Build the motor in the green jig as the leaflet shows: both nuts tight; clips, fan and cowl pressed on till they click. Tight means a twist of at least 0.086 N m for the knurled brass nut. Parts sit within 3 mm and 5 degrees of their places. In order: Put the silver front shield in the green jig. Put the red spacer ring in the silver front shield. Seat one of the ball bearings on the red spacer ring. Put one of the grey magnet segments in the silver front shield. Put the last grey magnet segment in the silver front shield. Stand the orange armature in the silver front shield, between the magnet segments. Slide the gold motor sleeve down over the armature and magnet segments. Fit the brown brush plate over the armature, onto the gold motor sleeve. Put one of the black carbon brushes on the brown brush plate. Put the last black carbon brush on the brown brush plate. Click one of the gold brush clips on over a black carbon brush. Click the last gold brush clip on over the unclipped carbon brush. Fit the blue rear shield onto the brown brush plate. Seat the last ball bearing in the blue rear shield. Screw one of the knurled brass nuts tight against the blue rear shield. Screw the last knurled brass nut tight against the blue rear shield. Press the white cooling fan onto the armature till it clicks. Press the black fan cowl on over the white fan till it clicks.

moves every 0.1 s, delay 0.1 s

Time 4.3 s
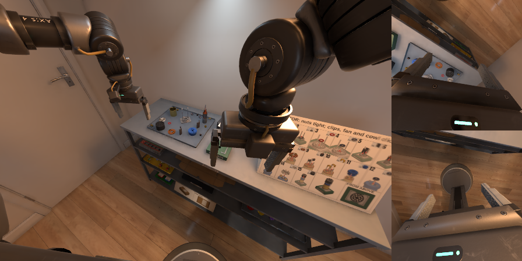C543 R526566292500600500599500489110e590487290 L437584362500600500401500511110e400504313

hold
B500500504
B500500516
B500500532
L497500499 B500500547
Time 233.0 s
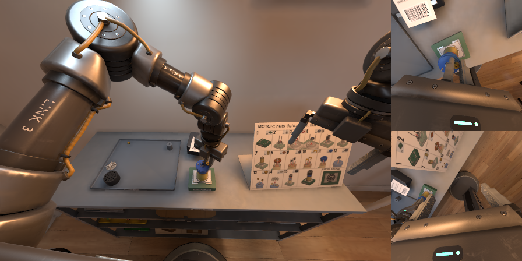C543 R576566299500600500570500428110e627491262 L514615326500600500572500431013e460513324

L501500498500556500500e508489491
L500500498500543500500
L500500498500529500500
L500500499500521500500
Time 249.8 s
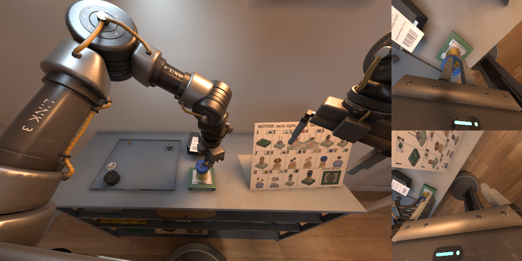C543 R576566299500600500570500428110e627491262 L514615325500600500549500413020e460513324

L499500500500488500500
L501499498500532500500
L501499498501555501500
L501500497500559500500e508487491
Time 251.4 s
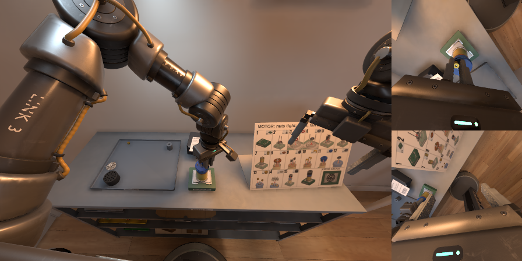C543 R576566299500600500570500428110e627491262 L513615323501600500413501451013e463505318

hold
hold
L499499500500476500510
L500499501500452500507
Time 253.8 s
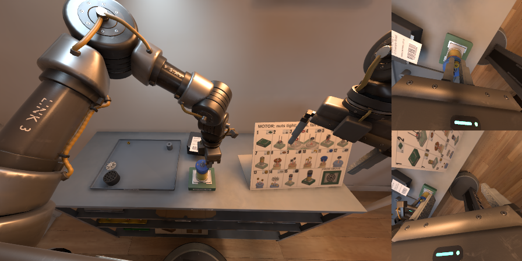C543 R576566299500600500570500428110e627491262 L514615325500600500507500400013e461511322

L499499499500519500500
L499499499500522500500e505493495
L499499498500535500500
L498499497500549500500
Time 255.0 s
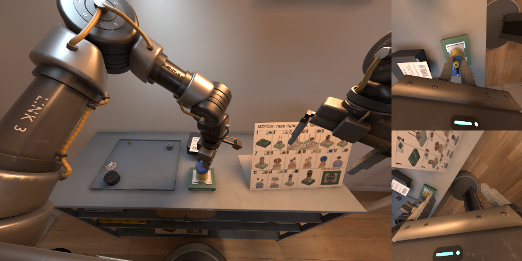C543 R576566299500600500570500428110e627491262 L514615324500600500466500406020e462509321

L499500503500442500500
L499499503501441500500
L498500503501441500500
L498500502500449500480
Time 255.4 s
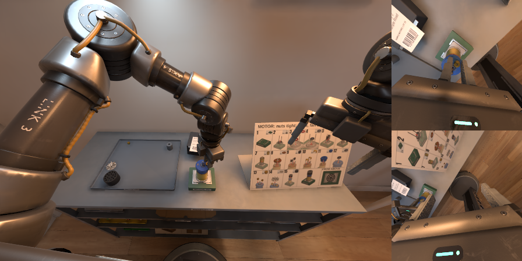C543 R576566299500600500570500428110e627491262 L514615325500600500548500412020e460513324

L500501500500489500500
L501500499500531500500e506492494
L501500498500554501500
L500500498500560500500
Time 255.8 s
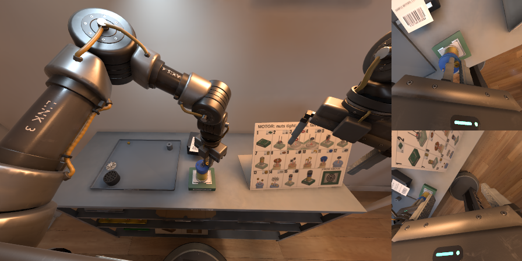C543 R576566299500600500570500428110e627491262 L514615325500600500572500431014e459514325

L500500497500561500500
L499500497500560500500
L499500497500559500500e506487491
L498500497500556500500
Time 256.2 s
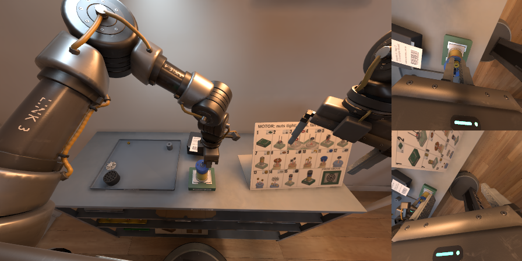C543 R576566299500600500570500428110e627491262 L514614324500600500485500401013e461510322

L498500497500543500500
L498500498500528500500
L498500499500521501500
L498500499500520501500
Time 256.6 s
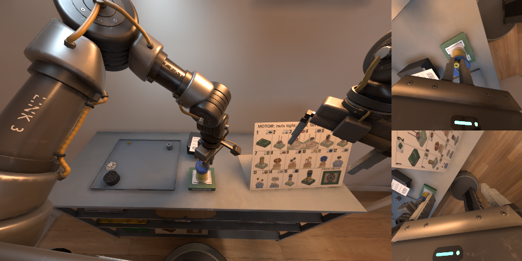C543 R576566299500600500570500428110e627491262 L514615323500600500430500429013e463506319

L498500499500519500500
L497500499500518500500
L498500499500511500500
hold
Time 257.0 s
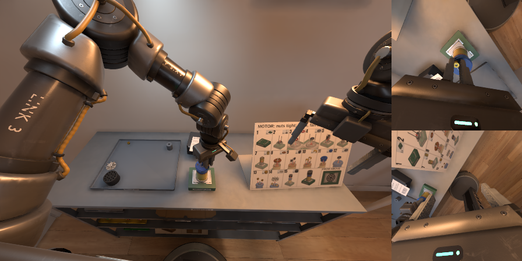C543 R576566299500600500570500428110e627491262 L513615323501600500413501451013e463505318

hold
L500500500500476501510
L501500501500452501507e499506505
L501500502500441500500
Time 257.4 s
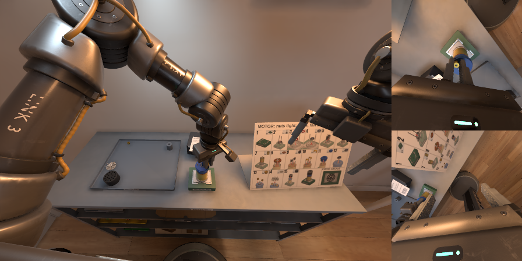C543 R576566299500600500570500428110e627491262 L513615323500600500417500445019e463506318

L501500503500441500500
L501500503500441500500
L500500504500441500500e495509506
L500500503500441500500
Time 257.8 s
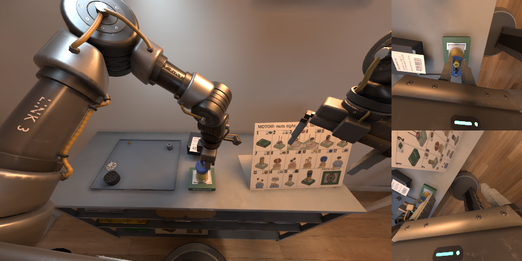C543 R576566299500600500570500428110e627491262 L514615324500600500487500401020e461510322

L499499502500441500500
L498499502500441500500
L498500502500449500480
L499501500500489500500e501500500
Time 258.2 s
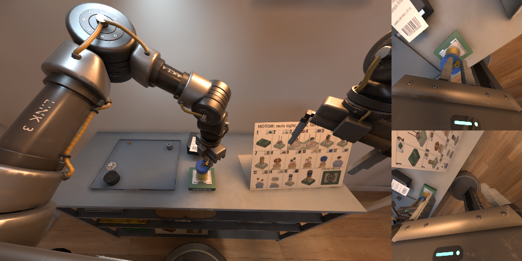C543 R576566299500600500570500428110e627491262 L513614326500600500566500425020e459514325

L501500499501532500500
L502499498501554500500
L501500497500558500500
L500499497500559500500
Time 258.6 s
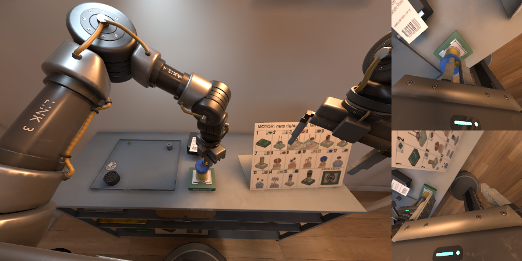C543 R576566299500600500570500428110e627491262 L514615325500600500548500412013e460513324

L499499497500560500500e506487491
L498499497500559500500
L498499497500559501500
L497499497500559501500
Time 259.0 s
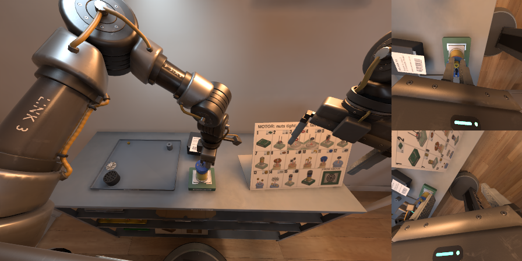C543 R576566299500600500570500428110e627491262 L514615324501600500465500406013e462509321

L497499497500551500510e505489491
L498499499500512500507
L500499500500468501500
L502500502499446500500
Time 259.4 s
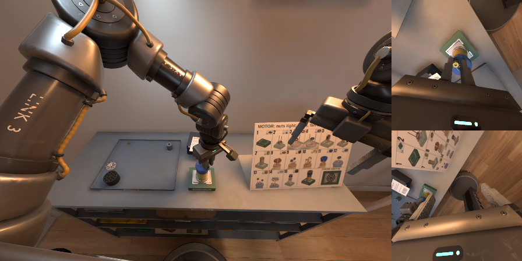C543 R576566299500600500570500428110e627491262 L513615323500600500419501441023e463505318

L502500503499441500500
L501500504500441500500
L500500503500441500500e497509506
L499500502500441500500
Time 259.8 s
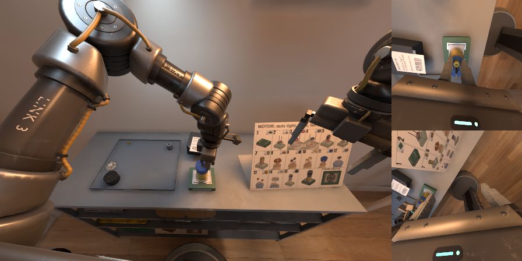C543 R576566299500600500570500428110e627491262 L514614324500600500487500401020e461510322

L499500502500441500500
L498500503500441500500
L498500503500449501480
L499500501500484501500
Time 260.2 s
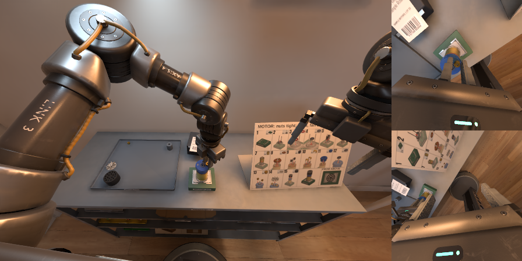C543 R576566299500600500570500428110e627491262 L513615326500600500566499425020e458514325

L501500499501523500500e505493495
L501500498501546500500
L500500498500555500500
L499500498500557500500
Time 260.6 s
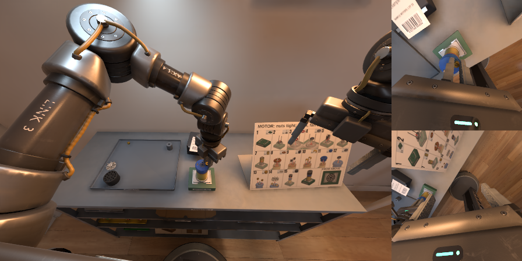C543 R576566299500600500570500428110e627491262 L514615325500600500556500417013e459513324

L499500497500556500500
L499500497500556500500e507488491
L498500497500553501500
L497500497500550501500
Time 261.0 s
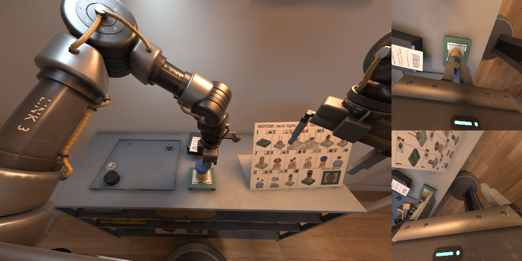C543 R576566299500600500570500428110e627491262 L514615324500600500478500402013e461509321

L497500497500545500500
L497500498500537500500
L497500498500530500500
L497500499500522501500
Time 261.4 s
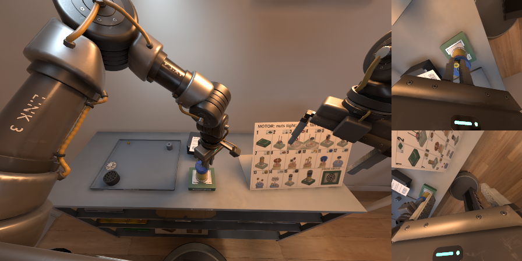C543 R576566299500600500570500428110e627491262 L513615323500600500424501435013e463506319

L498500499500515501500
hold
hold
hold
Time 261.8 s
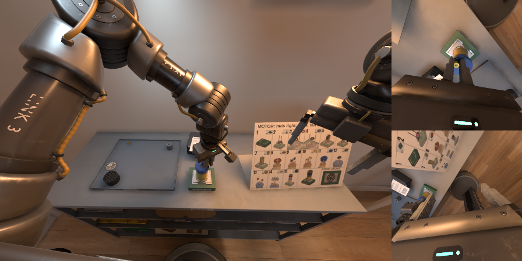C543 R576566299500600500570500428110e627491262 L513614323500600501411501454013e463505318

L499500500499477500510e500502501
L500500501499453500507
L501500502500441501500
L502500503500440501500
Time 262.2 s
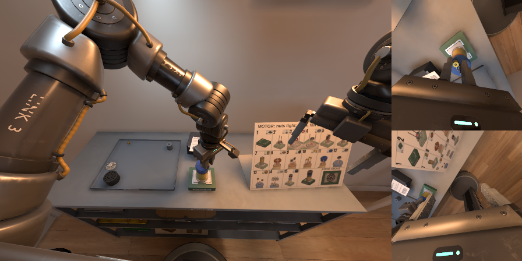C543 R576566299500600500570500428110e627491262 L513614324500600500430500429023e463506319

L501500503500442500500
L500500503500441500500
L499500503500441500500e495508506
L499500503500442500500
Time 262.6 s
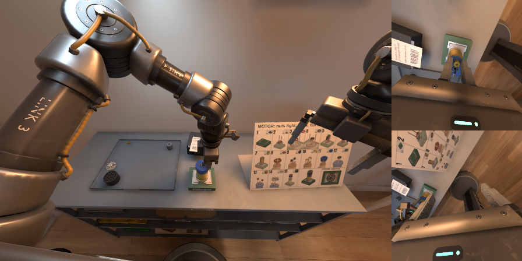C543 R576566299500600500570500428110e627491262 L514614325500600500508500400020e460511323

L498500502501441500500
L498500502501449500480
L499500500500483500500
L500500500500523500500
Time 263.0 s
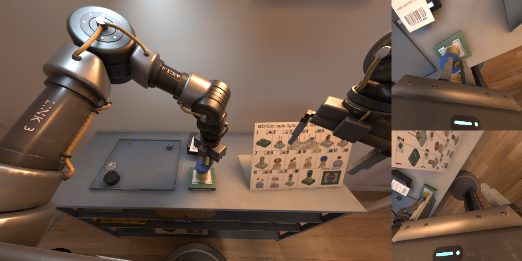C543 R576566299500600500570500428110e627491262 L513614326500600500578500437016e458515325

L501500499500547501500e507489493
L500500498500554501500
L500500497500556500500
L500500497500557500500
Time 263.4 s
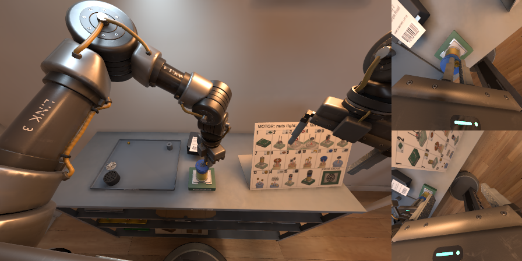C543 R576566299500600500570500428110e627491262 L514615325500600500539500408013e460513324

L499500497500555500500e506488492
L499500497500553500500
L498500497500550500500
L498500497500545500500
